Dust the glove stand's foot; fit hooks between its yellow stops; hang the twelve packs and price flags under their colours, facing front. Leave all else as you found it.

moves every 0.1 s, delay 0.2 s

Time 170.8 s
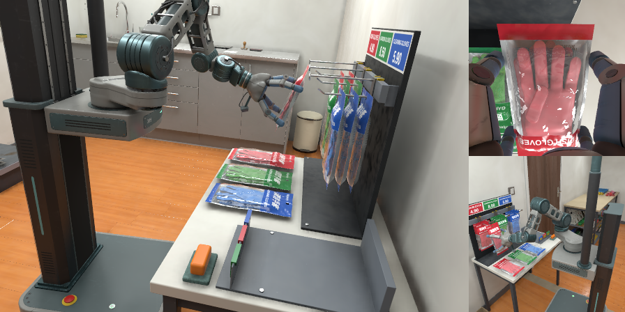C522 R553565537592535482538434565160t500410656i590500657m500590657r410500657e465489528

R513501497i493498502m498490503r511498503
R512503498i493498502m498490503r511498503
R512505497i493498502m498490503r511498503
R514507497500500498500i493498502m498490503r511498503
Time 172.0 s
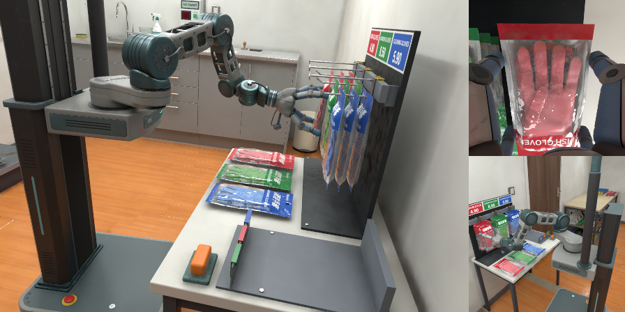C522 R580569532598509480520430568160t500410656i590500657m500590657r410500657e484512533

Ri493498502m498490503r511498503
Rt500504501i495499501m499492502r508499502
R499500500t500501501i498500501m500497501r503500501
Rt500499500i501500500m500501500r499500500
R498500501t500497500i503500500m500503500r497500500
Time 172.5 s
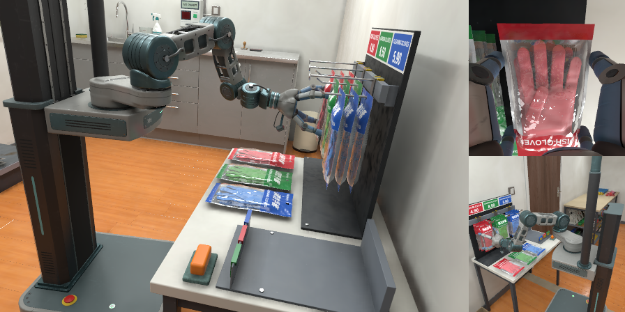C522 R580569532598508480519429568160t500410656i590500656m500590657r410500657e484513533

R497500501t500495500i505500500m500505500r496500500
R496500501t500484493i515500493m500515493r485500493
R494500501t500477486i523500485m500523485r476500485
R490499502t500485490i515500490m500516489r483500489e492499499
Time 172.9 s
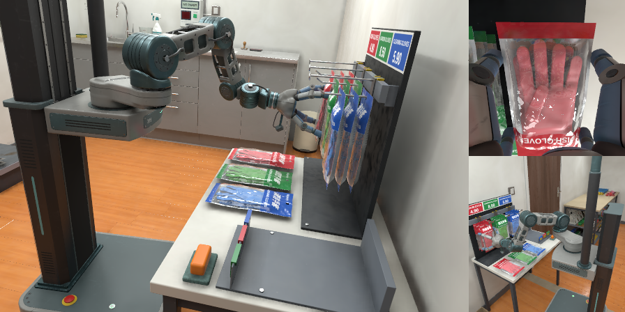C522 R579569532598508480519429568160t500404656i596500656m500596656r405500656e484513534

R485499503500500501500t500495496i506500495m500507495r493500495
R481500504500500504500m500499500r501500500
R479501505501500507500t500502501
R478503505503500512500
